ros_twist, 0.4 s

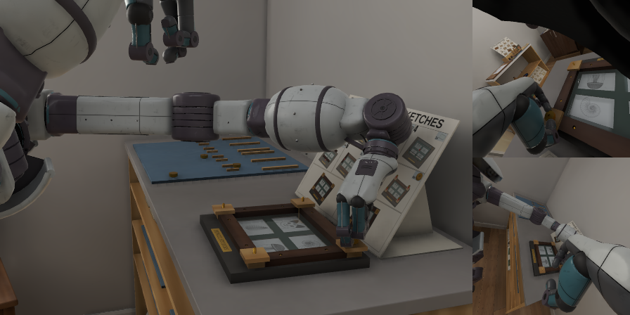R 342 -444 384, 0 0 -100, 71 71 0, 16, tips 24 32 133, 26 84 135, 8 55 93. L 716 -373 42, -2 -3 -100, 79 62 -3, 8, tips 24 -38 133, 26 -77 135, 9 -56 79. Base. Camera 167 -1109 427, 38 89 -24, 92 -39 0

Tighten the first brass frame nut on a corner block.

right_twist: {linear: {x: 0.000, y: 0.000, z: 0.000}, angular: {x: 0.00, y: 0.00, z: 0.00}}
right_gripper: {position: 0.016}
right_thumb: {thumb_x: 0.000, thumb_y: 0.000, thumb_z: 0.000}
right_index: {index_x: 0.000, index_y: 0.000, index_z: 0.000}
right_middle: {middle_x: 0.000, middle_y: 0.000, middle_z: 0.000}
left_twist: {linear: {x: -0.001, y: -0.001, z: 0.001}, angular: {x: 0.00, y: -0.01, z: -0.04}}
left_gripper: {position: 0.010}
left_thumb: {thumb_x: -0.003, thumb_y: 0.013, thumb_z: 0.004}
left_index: {index_x: -0.001, index_y: -0.014, index_z: 0.004}
left_middle: {middle_x: 0.000, middle_y: 0.000, middle_z: 0.000}
cmd_vel: {linear: {x: 0.000, y: 0.000}, angular: {z: 0.000}}
